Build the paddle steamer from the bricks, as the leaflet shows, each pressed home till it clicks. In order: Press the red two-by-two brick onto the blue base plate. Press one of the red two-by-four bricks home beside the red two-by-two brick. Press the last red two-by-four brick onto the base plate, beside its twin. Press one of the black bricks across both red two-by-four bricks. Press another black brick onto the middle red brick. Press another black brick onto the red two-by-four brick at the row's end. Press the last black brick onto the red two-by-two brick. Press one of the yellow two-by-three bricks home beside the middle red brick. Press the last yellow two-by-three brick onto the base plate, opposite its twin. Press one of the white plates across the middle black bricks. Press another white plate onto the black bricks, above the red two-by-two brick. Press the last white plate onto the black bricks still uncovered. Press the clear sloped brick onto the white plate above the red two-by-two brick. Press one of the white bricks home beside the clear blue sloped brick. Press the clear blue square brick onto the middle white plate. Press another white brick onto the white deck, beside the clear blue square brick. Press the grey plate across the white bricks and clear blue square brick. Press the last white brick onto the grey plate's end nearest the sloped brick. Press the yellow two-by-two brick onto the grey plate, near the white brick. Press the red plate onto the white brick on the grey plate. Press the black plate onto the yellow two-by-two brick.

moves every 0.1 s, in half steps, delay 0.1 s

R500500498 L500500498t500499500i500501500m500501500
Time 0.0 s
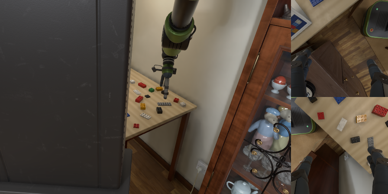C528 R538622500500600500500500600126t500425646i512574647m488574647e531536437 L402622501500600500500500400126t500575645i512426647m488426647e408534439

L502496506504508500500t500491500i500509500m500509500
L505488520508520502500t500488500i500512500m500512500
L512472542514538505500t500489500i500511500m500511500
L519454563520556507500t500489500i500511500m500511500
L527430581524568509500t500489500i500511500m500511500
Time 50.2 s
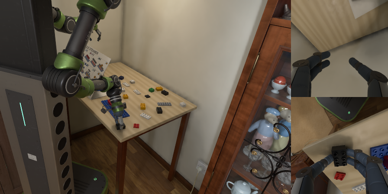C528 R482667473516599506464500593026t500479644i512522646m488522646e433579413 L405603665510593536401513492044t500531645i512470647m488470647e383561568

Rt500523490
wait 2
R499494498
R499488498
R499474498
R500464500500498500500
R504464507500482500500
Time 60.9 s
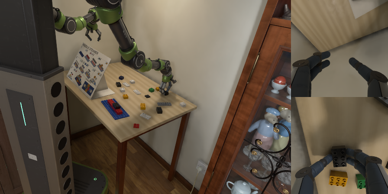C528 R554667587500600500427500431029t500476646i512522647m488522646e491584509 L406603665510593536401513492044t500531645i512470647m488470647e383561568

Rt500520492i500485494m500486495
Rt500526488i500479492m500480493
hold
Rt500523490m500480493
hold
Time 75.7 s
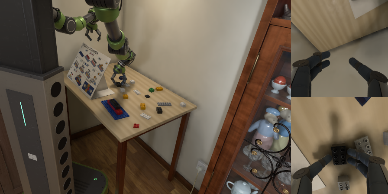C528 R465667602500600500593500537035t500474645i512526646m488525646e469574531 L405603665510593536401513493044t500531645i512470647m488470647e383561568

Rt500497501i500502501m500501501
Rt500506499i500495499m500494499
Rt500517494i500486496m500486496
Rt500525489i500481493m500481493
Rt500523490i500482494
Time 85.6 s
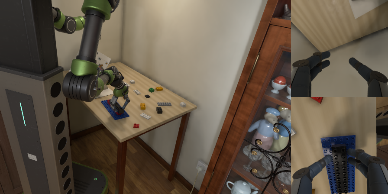C528 R477661505498600497416497446036t500474644i512526646m488527646e449584414 L406602665510593536401513492044t500531645i512470647m488470647e383561568

R501462502t500497501i500502501m500502501
R506456523500504500500
R515456550500510500500t500498500m500502500
R535456579500516500500i500501500
R559456594502520499500
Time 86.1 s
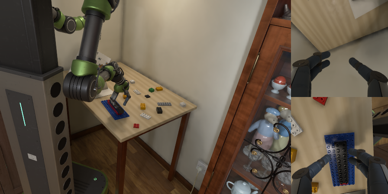C528 R478654508498600498415497448042t500470645i512529647m488529647e449585416 L405602665510593536401513492044t500531645i512470647m488470647e383561568

R585462594502522499500
R605470585501522497500
R620480567501522497500
R629490551501522497500
R636502534501522497500
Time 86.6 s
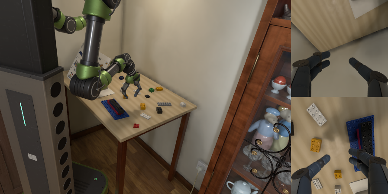C528 R495648526498600499408497461043t500470645i512530647m488529646e447596440 L405603665510593536401513492044t500531645i512470647m488470647e383561568

R639510518501522497500
R640520501501522496500
R636528484501522496500
R626536466501520496500
R609540453501520497500
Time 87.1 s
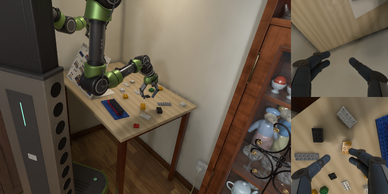C528 R523650530498600499403498475043t500470645i512530647m488529646e452600459 L406603665510593536401513493044t500531645i512470647m488470647e383561568

R581536452501516497500
R555528458501512497500
R529516473
R512508485
hold
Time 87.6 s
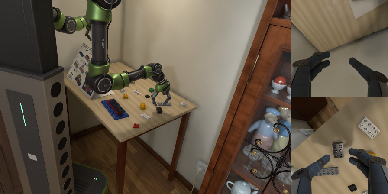C528 R539657522499600500401499486043t500470645i512530647m488529646e455600464 L406603665510593536401513493044t500531645i512470647m488470647e383561568

hold
hold
R499514498
R499528498
R499540498
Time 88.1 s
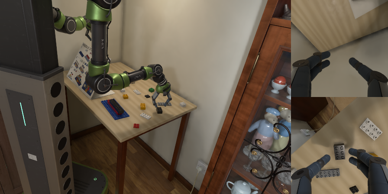C528 R540658522500600500401500486043t500470645i512530647m488529646e455600464 L406603665510593536401513492044t500531645i512470647m488470647e383561568

R497542499
R497538499
R497532499t500503500i500496500m500497500
R499522498t500506499i500495499m500496499
Rt500503500i500497500m500497500
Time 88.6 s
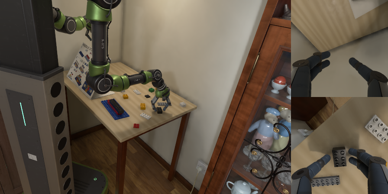C528 R540666522500600500401500486041t500471645i512528647m488528646e455600464 L406603665510593536401513492044t500531645i512470647m488470647e383561568

R499506498t500507499i500494499m500495499
Rt500513496i500489497m500489498
Rt500499500i500501500m500500501
R497498499t500498501i500501501m500502501
Rt500507499i500494499m500495499
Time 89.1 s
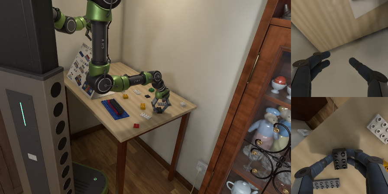C528 R540667522500600500401500486030t500477644i512524646m488524646e456600465 L406603665510593536401513492044t500531645i512470647m488470647e383561568

Rt500519494i500485496m500486496
Rt500525489i500480493m500480493
Ri500480493
Rt500523490i500479492m500480493
Rt500522491
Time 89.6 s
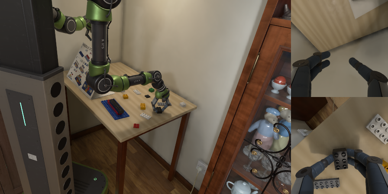C528 R540667522500600500401500486026t500480643i512522646m488523646e456600465 L406603665510593536401513492044t500531645i512470647m488470647e383561568

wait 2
R499494498
R499486498
R499472498
R494462502
R477456518500494500500
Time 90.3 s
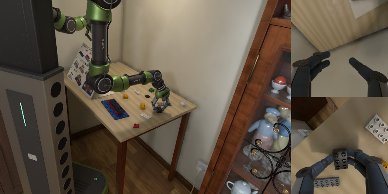C528 R540666521500600500401500486026t500480644i512522646m488523646e455600464 L406603665510593536401513492044t500531645i512470647m488470647e383561568

R452458539498488501500
R419458553499482503500
R389456559499478503500
R368458553499478504500
R357460546501480504500
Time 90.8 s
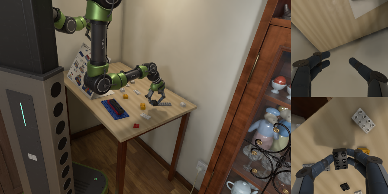C528 R529657529499600499402499478026t500480644i512522646m488523646e453600461 L406603665509593536401513492044t500531645i512470647m488470647e383561568

R350464536501480504500
R347468529501482504500
R345474521499482504500
R343480515499482504500
R342488507499482504500
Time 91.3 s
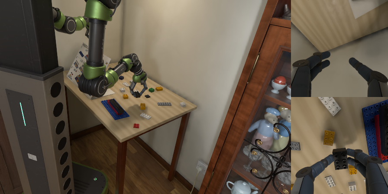C528 R499650537498600499406498465026t500480644i512522646m488523646e452599451 L405603665510593536401513492044t500531645i512470647m488470647e383561568

R343496498499480504500
R350510487499480504500
R365520480499480504500
R392526475499484504500
R424526475499488504500
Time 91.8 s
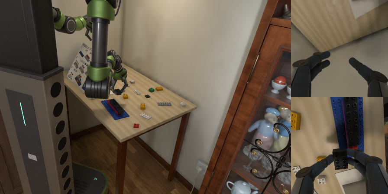C528 R469650537497600498412496452026t500480644i512522646m488523646e459597443 L405603665510593536401513492044t500531645i512470647m488470647e383561568

R456518483499492503500
hold
hold
R497500497501500502500
hold
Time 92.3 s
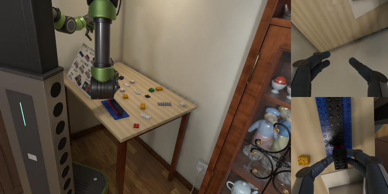C528 R459653534496600497415495447026t500480644i512522646m488523646e463597441 L406603665510593536401513492044t500531645i512470647m488470647e383561568

R499500498
hold
R499504498
R501512497499502498500
R501520497
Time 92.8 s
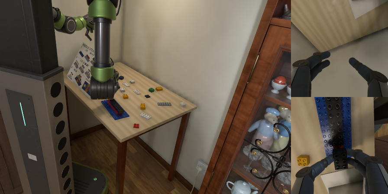C528 R459654534495600498415494447026t500480644i512522646m488523646e463597441 L406603665510593536401513493044t500531645i512470647m488470647e383561568

R501526497501502496500
R501524497
R503522495
R503516495500500500500
R501512496
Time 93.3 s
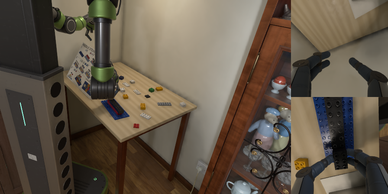C528 R460658534497600498414496448026t500480644i512522646m488523646e463597441 L406603665510593536401513492044t500531645i512470647m488470647e383561568

R501508496t500521492i500478492m500479493
R499506498
R499506498
hold
hold
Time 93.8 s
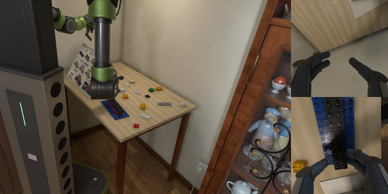C528 R460660533497600497414496448026t500479644i512522646m488522646e463597441 L405603665510593536401513492044t500531645i512470647m488470647e383561568

hold
R499504498
R499508498
R499512498
R499516498
R501518497
R501518497
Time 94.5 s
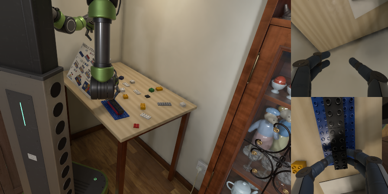C528 R460661533497600498415496448026t500479644i512522646m488522646e463597441 L405603665510593536401513492044t500531645i512470647m488470647e383561568

R501518497
Rt500523490i500480493m500481493
R499518496
hold
R499518496
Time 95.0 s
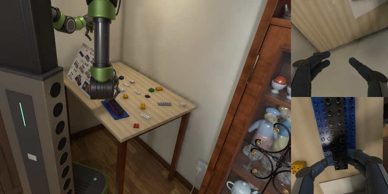C528 R460662533497600498415496448025t500480643i512522646m488523646e463597441 L405602665510593536401513493044t500531645i512470647m488470647e383561568

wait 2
R499512496
R499508496
R499502498
R499498498t500517494i500484496m500485496
Rt500506498i500494499m500495499
